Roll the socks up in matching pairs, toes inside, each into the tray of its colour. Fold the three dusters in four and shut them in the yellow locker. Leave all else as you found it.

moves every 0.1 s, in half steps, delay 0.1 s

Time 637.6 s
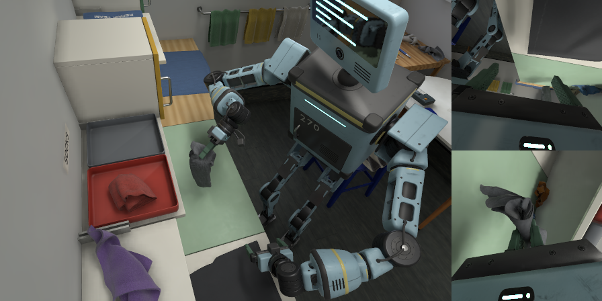C549 R497702413442564451476428435013e508686513 L558736345483567572403500477110e639677322

R486450494477520513500
R486448494477520513500
R486444494476520511500
R485440492476520511500
R486440494478520511500e495504462
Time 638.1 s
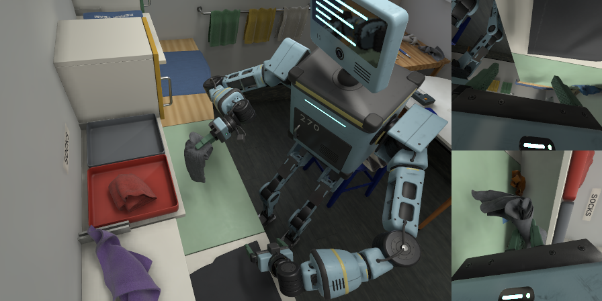C549 R492686411425545452474413459013e508688507 L558736345483567572403500477110e639677322

R484438494478522511500e492500459
R484438494477522513500e494498458
R481436493477520513500e500504456
R479434494478518511500e507514452
R475430495486514508500e499502454
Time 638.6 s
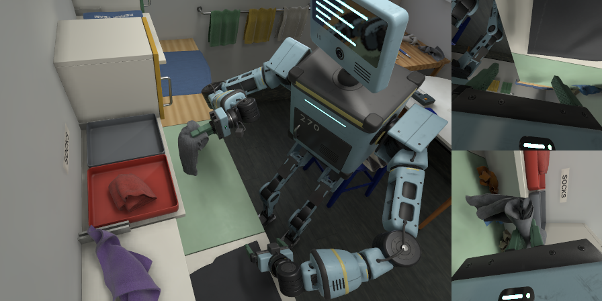C549 R488669410412527461478404483013e507689495 L558736345483567572403500477110e639677322

R472424496493508504500e486478460
R463414496496506501500e479460464
R458408498496506501500e476454469
R456412499495504504500e480452475
R453424497495504504500e482456480
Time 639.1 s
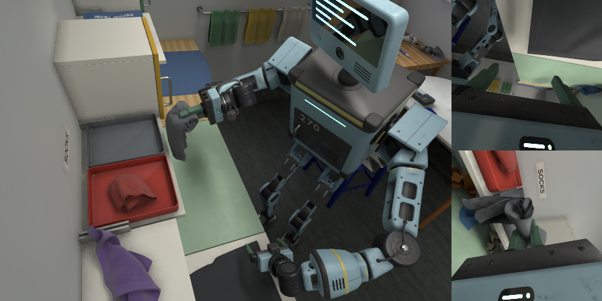C549 R478646409409523466479403491013e503682484 L558736345483567572403500477110e639677322

R449440496496504501500
R449460496498504499500
R448482494500504492500
R448498493504502484500
R447506489506500479500
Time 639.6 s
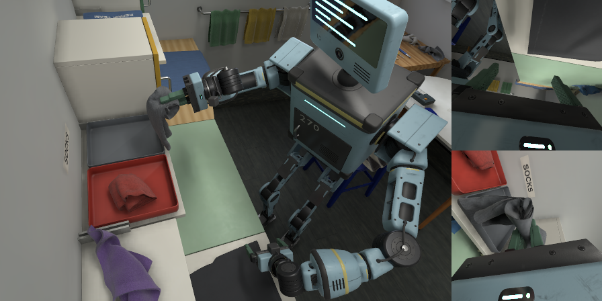C549 R464635407408526469475403492013e500674480 L558736345483567572403500477110e639677322

R445506489506500477500e493468490
R443508490506500477500e491462492
R445508489506500477500e494468485
R467506493
R489500499501500496500
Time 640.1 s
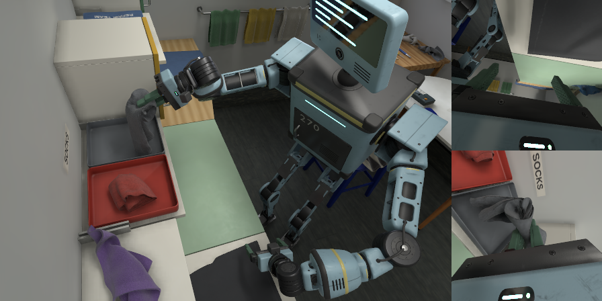C549 R449637404416546471456411485013e498666476 L558736345483567572403500477110e639677322

hold
hold
hold
hold
hold
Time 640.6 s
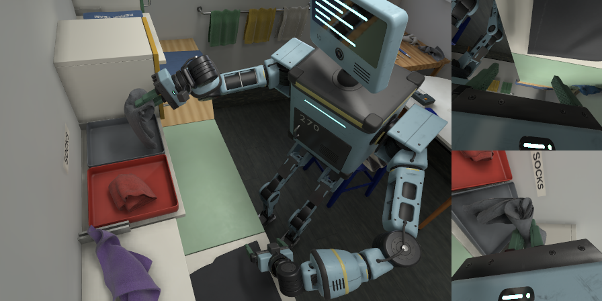C549 R449637404416546471456411485013e498665476 L558736345483567572403500477110e639677322

hold
hold
hold
R494520502501502496500
R487540504502502491500
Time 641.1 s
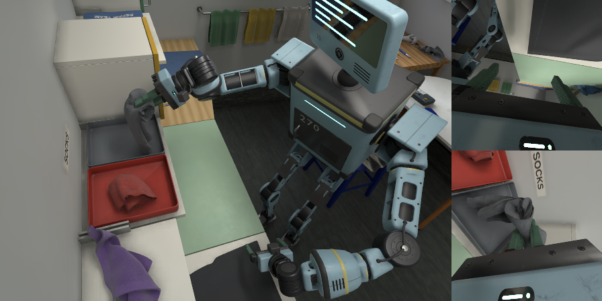C549 R449637404416547471456412485013e498665476 L558736345483567572403500477110e639677322

R482546503503500489500
R479542500503500489500
R473544493503500491500
R466544489503500491500
R459542487502500491500
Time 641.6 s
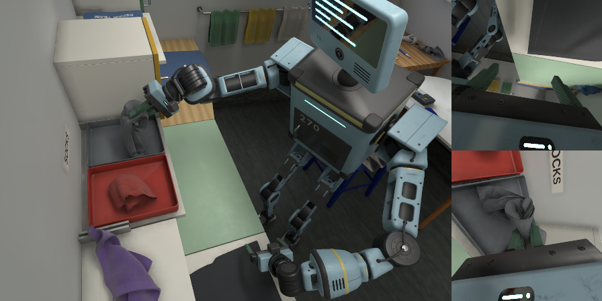C549 R443650404421555473448416482013e499669476 L558736345483567572403500477110e639677322

R454540485502500491500e502496491
R456538486502502491500
R461534489502502491500
R467530489502500493500
R474524491
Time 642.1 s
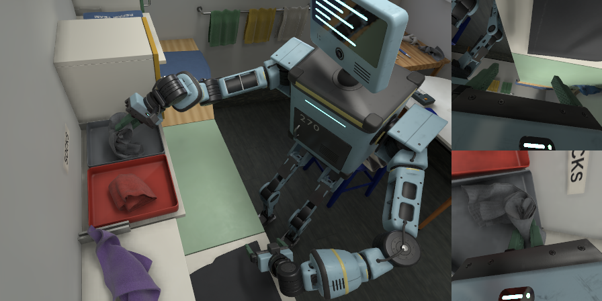C549 R431661400425562475441421481013e500669473 L558736345483567572403500477110e639677322

R477524492
R479522494499500498500
R484518494
R486514496
R493510498
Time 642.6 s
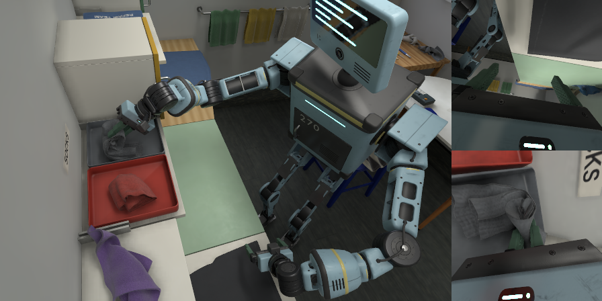C549 R426666398426563475440422480013e500669470 L558736345483567572403500477110e639677322

R498504501501500498500
hold
hold
hold
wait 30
R514502504
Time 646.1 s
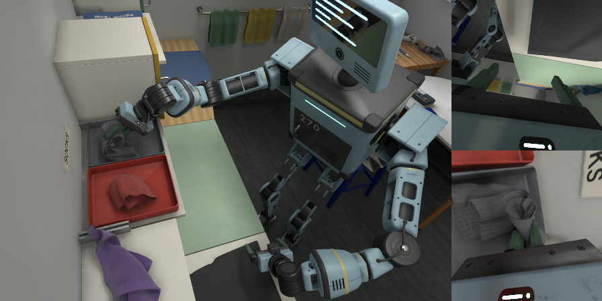C549 R425667398427563475440423480013e500669470 L558736345483567572403500477110e639677322

R528504509
R528504509501500498500
R521502506501500498507
hold
R502500499499500498510
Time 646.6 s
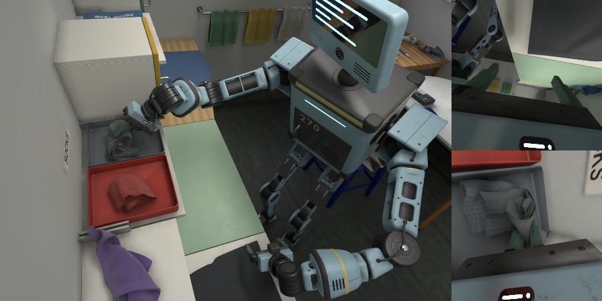C549 R430668399427564476440423479014e501672472 L558736345483567572403500477110e639677322

hold
R500498500500500500511
hold
R500496500500500500503
R509488502499500502500
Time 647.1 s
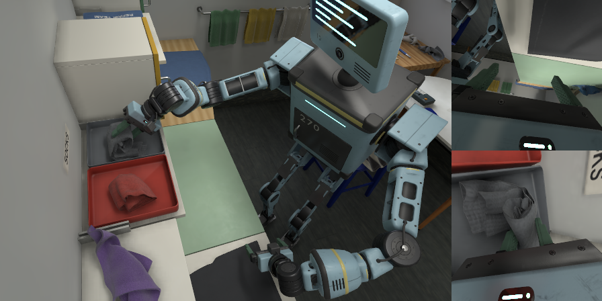C549 R430668399427564476439423480037e501672472 L558736345483567572403500477110e639677322

R518478505499500504503e495496512
R528470510499500504500e494494516
R538462514499500504505
R546456515497500505500
R553454518498500507505
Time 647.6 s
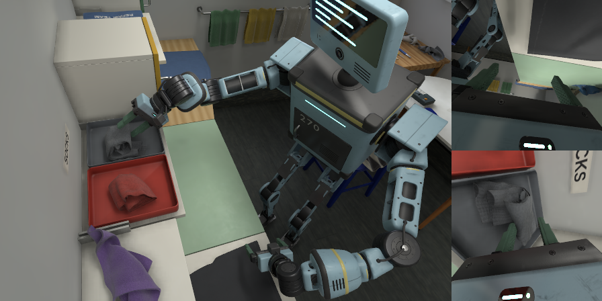C549 R438660402425561475442421481045e500671475 L558736345483567572403500477110e639677322

R562448519498500509500
R564448519498500507500
R541466513499500504500
hold
R498500501
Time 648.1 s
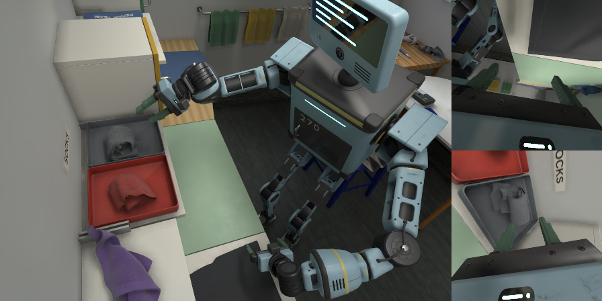C549 R451648406421556473447417482050e499670477 L558736345483567572403500477110e639677322

hold
hold
hold
R546516493507490502497e502508508 L505492496498494499493
R590530486514480506500e505520511 L511484495497488497487
R604536484517478508500e506524507 L515482495497486497500
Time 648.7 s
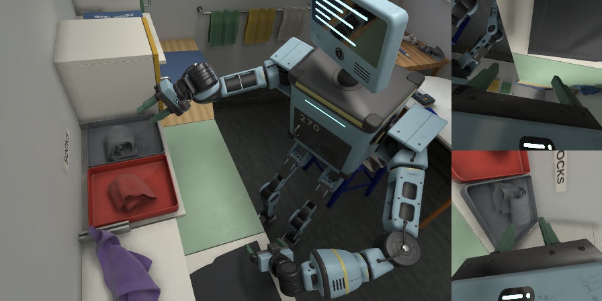C549 R454649406422556472448417479047e499671478 L558735345482568571403500475103e640676321

R595538482518478505500 L515484495495486497493
R580538482518476505500 L513484494495486497500
R568538482519476507497 L511486495497486497496
R553540482519476507500 L511490495497486497500
R542540481518474505500 L511490495498486499495
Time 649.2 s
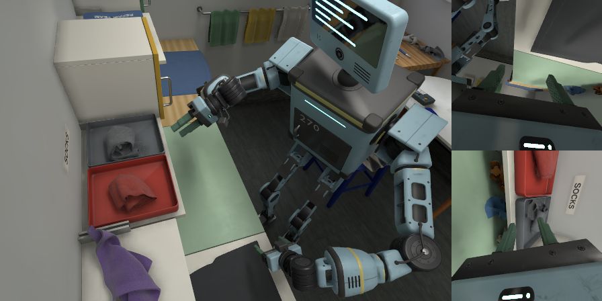C549 R477658402424555465460419458044e501677479 L561731344475571566407502464086e649673318

R536538481518474505500e501506510 L512490497498488499500
R535536483519474507500e501502510 L512492497497488497496
R533538484519474507500e503506510 L511492495497488497500
R531540485519474507497 L511492495497488497496
R527540486521474506500 L511494495497488497500
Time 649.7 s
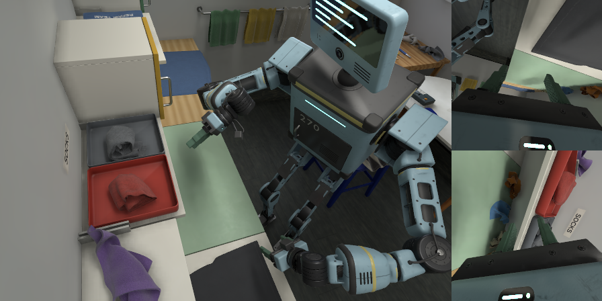C549 R489669397431558457480427434044e502680481 L565728342468573560413502451077e656670316

R525538486519476507500 L511494495495488497496
R525540484519476507500 L511494495495488497500
R523540485519474507500 L512494497498488499495
R520540484518474505500 L512494497498488499500
R518542484518474505500e498498507 L511494495497488497496
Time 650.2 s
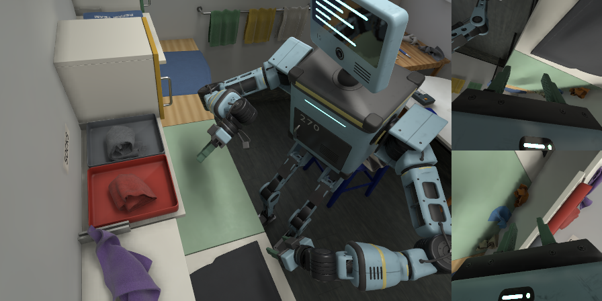C549 R496680392438561452503440420041e503682483 L568726341463576554419503441064e663667315

R516544483519474507500e499498504 L511494495497488497500
R514544483519476507497e501502502 L513494494497488497496
R515546481519474507500e502502499 L513494494497486497500
R515546479519472507500e501502498 L513496494497486497496
R513546480519472507500e501500496 L513494494495486497500
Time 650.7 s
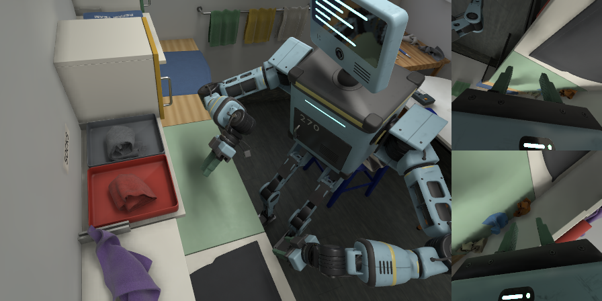C549 R501693387446567449527456414038e503682484 L571725340459579546427503431056e668665315

R513548480521474506500 L513496494495486497496
R513550480521474508500 L513494494497486497500
R513552480519472509500 L515496494497486497495
R513552481519472507500 L515496494495486497500e519484501
R513554481521472506497 L513496494495486497496e519486501
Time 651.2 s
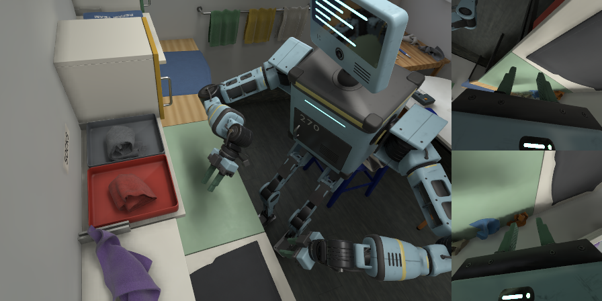C549 R504706382454572449552476418038e504683481 L575723338456582538437502422043e674662315

R511554480521472506500 L513494494497486497500e517488501
R511556480521474506500 L517498493497486497496
R511554480519474507500 L515496494495486497500
R509552483519474507500 L513498494497486497500
R505532488512484505500 L507496496
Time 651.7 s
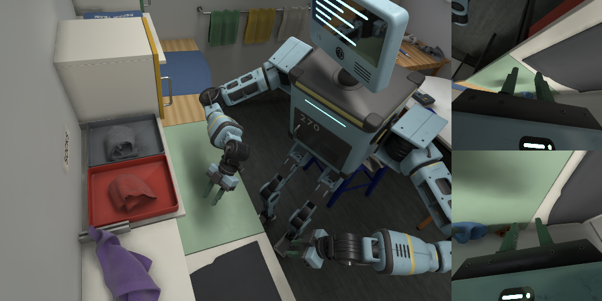C549 R508721376462579453573495432035e505684476 L579722336454584528449500414035e679659316

L504498499500498500500
hold
hold
B500500499
B502496491
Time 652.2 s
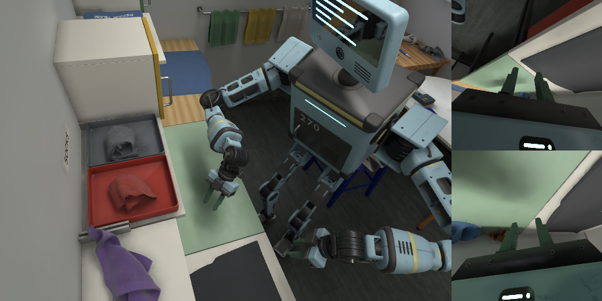C549 R508726375463581454578500437035e506684474 L580722336453585526452500412035e680658316

B506489476
B510481460
B513474446
B514470437
B515468434
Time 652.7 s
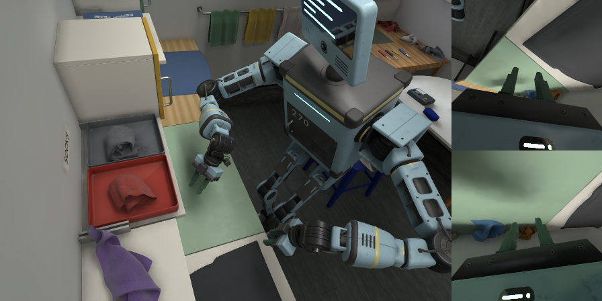C549 R489726396457581460568500427035e501684491 L555722348457584532440500420035e657658314

B514469437
B512473443
B510479454
B507486469
L503500497 B504493485
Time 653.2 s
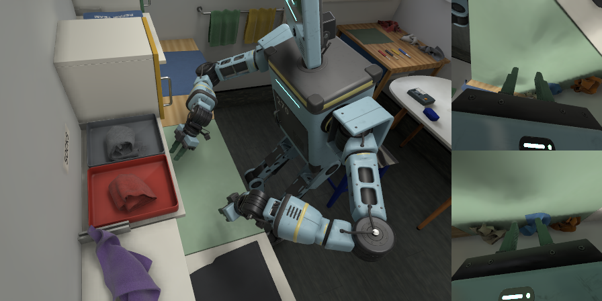C549 R466726435450581469552499414035e498684527 L520722373465585540425500434035e610658319

hold
hold
hold
hold
hold
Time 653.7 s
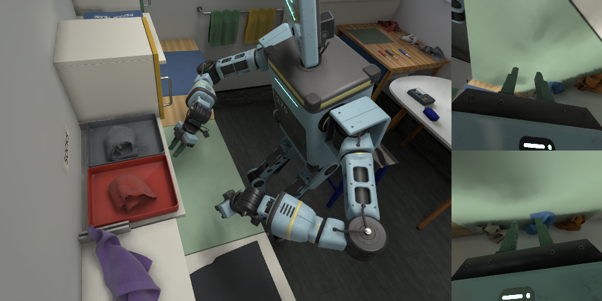C549 R465725437449581470550500414035e498684531 L519722375465585541424500435035e605658321

R467516474499500502500
R435532448497500505500
R426538441495502506500
R432534445496502507500e500504437
R438532452496500507500e501500441
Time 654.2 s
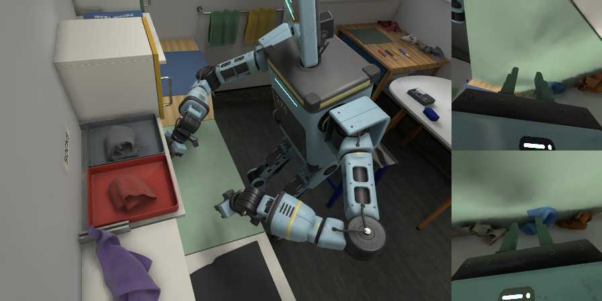C549 R454731428447579469550500413035e498686522 L518722375465585541424500435035e605658321

R444530458496500507500e506502444
R452532464496500507500e510506449
R460532472495500506500e510506455
R467532479e509504460
R470528482499500502500
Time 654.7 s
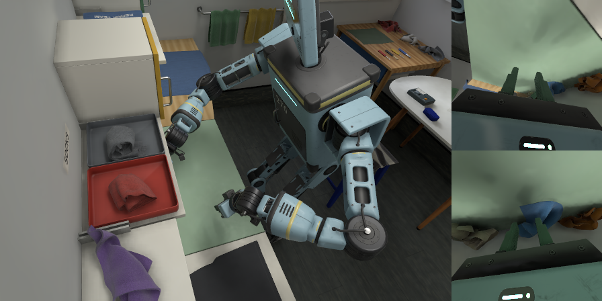C549 R439741417442575467550500413035e500687507 L518722375465585541424500435035e605658321

R475528485
R478526488
R483524491
R488522493
R495514497
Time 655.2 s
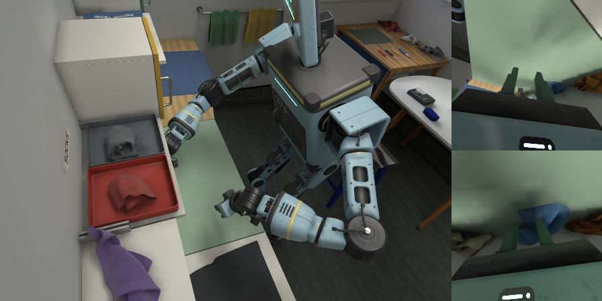C549 R433748413442574467550500413035e503687497 L518722375465585541424500435035e605658321

hold
R500500500
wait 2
R500502500
R500504500
R500506500
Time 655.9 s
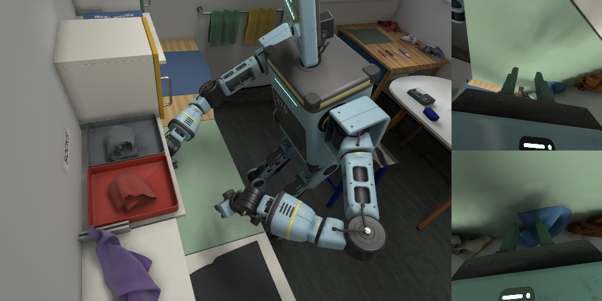C549 R433750413442574467550500413035e504687495 L518722375465585541424500435035e605658321

R500506500
R500506500
R500504500
R500504500
R500504500500502500492
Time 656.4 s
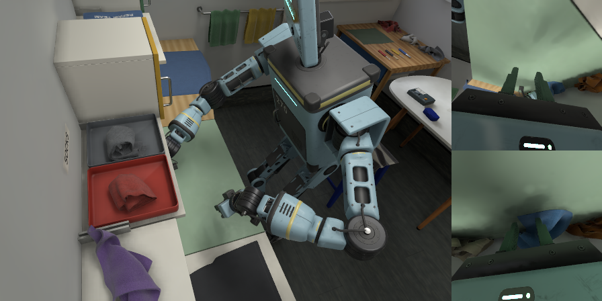C549 R433751413442574467550500413035e504688494 L518722375465585541424500435035e605658321

hold
R500500500500500500500
hold
R500502500500500500492
R500504500
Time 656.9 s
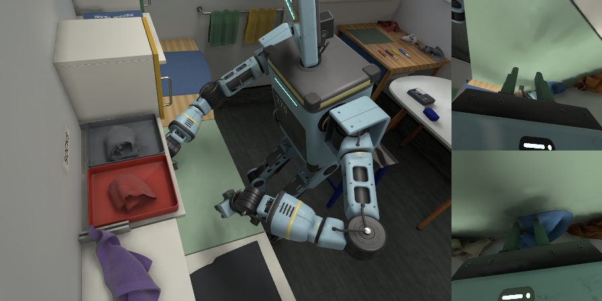C549 R433751413442574467549500413021e505688494 L518722375465585541424500435035e605658321

R500504500500500500492
hold
R500504500500500500497
R500506500
R501506502500500500497
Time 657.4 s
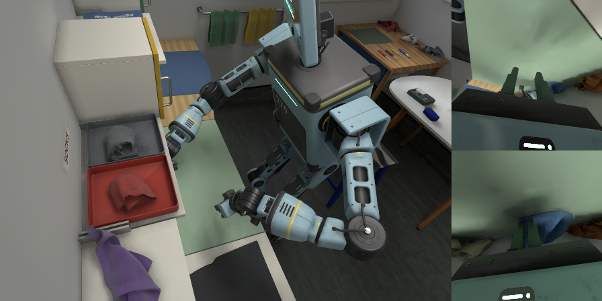C549 R433752413441574467549500413007e505688493 L518722375465585541424500435035e605658321

hold
R499506502501500498506
hold
hold
hold
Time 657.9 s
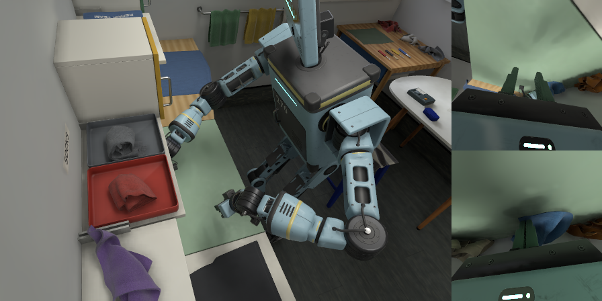C549 R433752413442574467549500413002e505688493 L518722375465585541424500435035e605658321

hold
hold
hold
hold
hold
hold
hold
hold
hold
hold
hold
hold
hold
hold
R501508502
hold
R501506502
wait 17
R500508500
hold
R501506502
hold
hold
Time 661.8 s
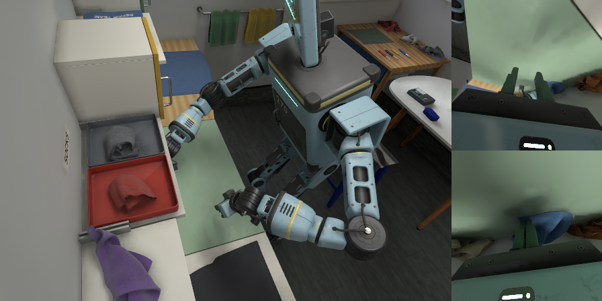C549 R433752413442574467549500413002e505688493 L518722375465585541424500435035e605658321

hold
hold
hold
hold
R501508502
hold
hold
R501506502
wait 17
R509494503
R519488507
R521480508
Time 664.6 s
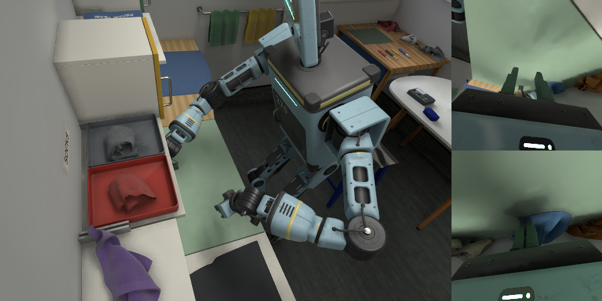C549 R434751413442574467549500413002e504688495 L518722375465585541424500435035e605658321

R521480508500500500495
R512488505
R504498501
hold
hold
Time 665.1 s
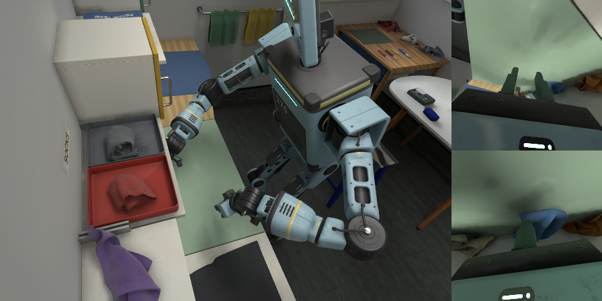C549 R437748415442574467549500413000e503689501 L518722375465585541424500435035e605658321

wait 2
R500500494500500500527
R500500487500500500540
R501500483500500500540
R501502483500500500536
R501504483
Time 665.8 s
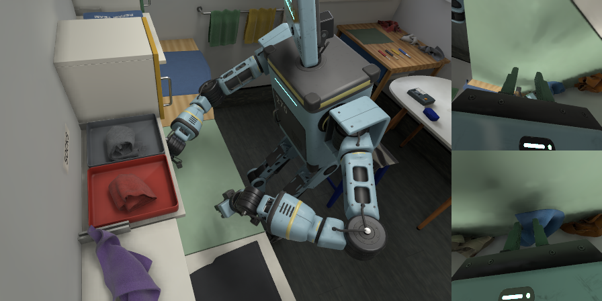C549 R438748412442574467549500413032e504689498 L518722375465585541424500435035e605658321

R500506485
R500508485
R500510487
R502508491
hold
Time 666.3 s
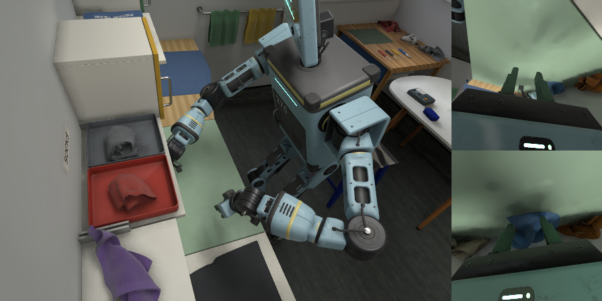C549 R438750408442574467549500413054e506689492 L518722375465585541424500435035e605658321

hold
hold
hold
R500504500
R500506500
R500506500
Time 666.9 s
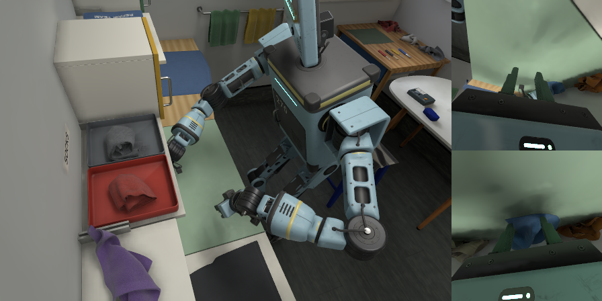C549 R438751408442574467549500413054e506689492 L518722375465585541424500435035e605658321

R500506500
R500506500
R499504498500500500492
hold
R502504499
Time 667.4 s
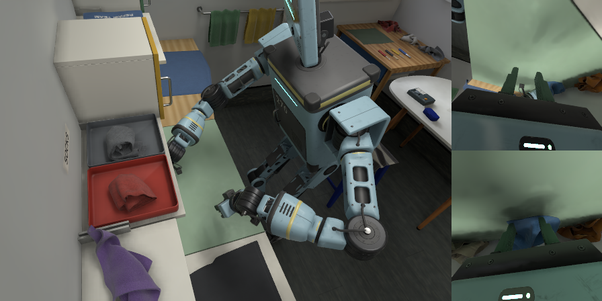C549 R438752408442574467549500413046e507689491 L518722375465585541424500435035e605658321

hold
R501506502500500500490
R501506502500500500490
R500506500
hold
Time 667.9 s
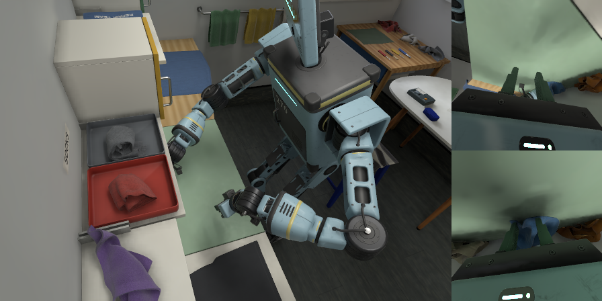C549 R438752408441574467549500413036e507689491 L518722375465585541424500435035e605658321

R500508500499500498490
R501506502499500498490
R501506502501500498504
hold
R501506502500500500500
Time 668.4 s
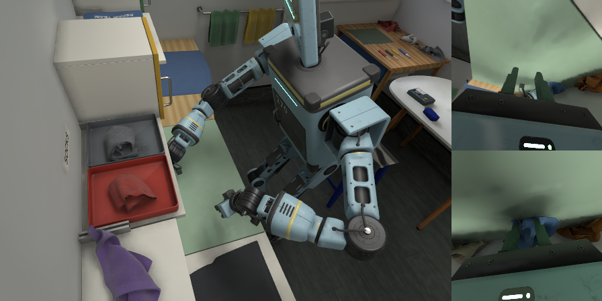C549 R438752407442574467550500413030e507689491 L518722375465585541424500435035e605658321

hold
R501506502499500498490
R501508502501500498490
hold
R501506502
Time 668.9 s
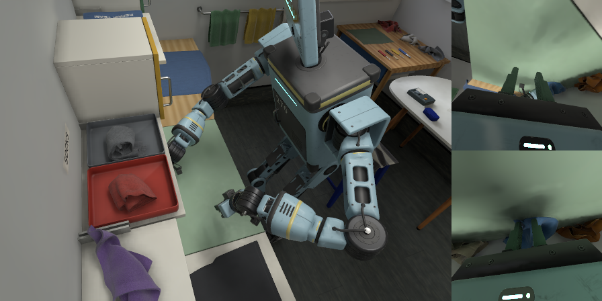C549 R438752407442574466550500413020e507689491 L518722375465585541424500435035e605658321

R501506502500500500490
R501506502500500500490
R501508502499500498503
hold
R501506502501502498493
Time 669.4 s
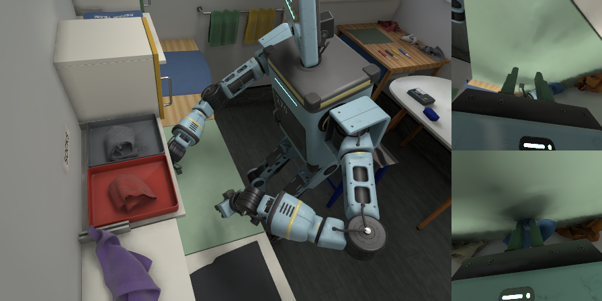C549 R438752407442574466550500413014e507689491 L518722375465585541424500435035e605658321

hold
R501508502
R501508502500500500503
R501508502500500500495
hold
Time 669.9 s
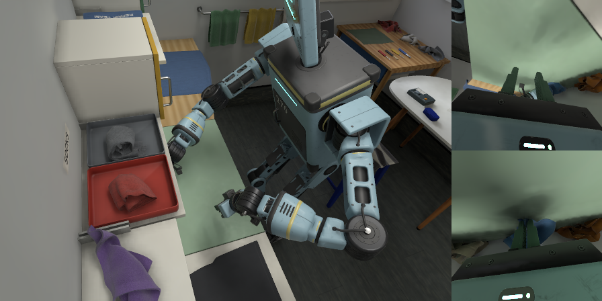C549 R438752407441574466549500413005e507689491 L518722375465585541424500435035e605658321

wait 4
R501506502
hold
hold
R525500513501498498500
R549492525501496498500
R557482531502496499500
R556474527502496499500
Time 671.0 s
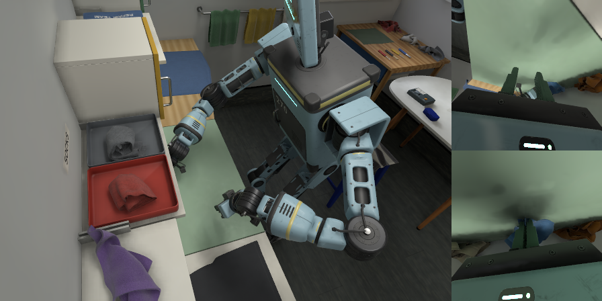C549 R443751410442574466551500414003e506692498 L518722375465585541424500435035e605658321

R556470527501496498500
R556466527501494498500e489498555
R556462527500492500500e489494553
R556454527500490500500
R557448529502488499500
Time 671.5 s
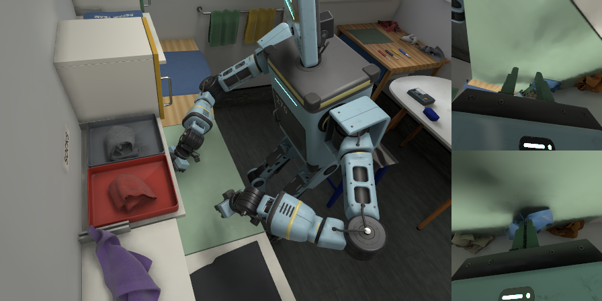C549 R458742418444575464555500416003e503693514 L518722375465584541424500435035e605658321

R556438527500488500500
R554434526500488500500
R552432526501488498500e486474538
R547430526502488499500e485470534
R545430524500488500500e486470529
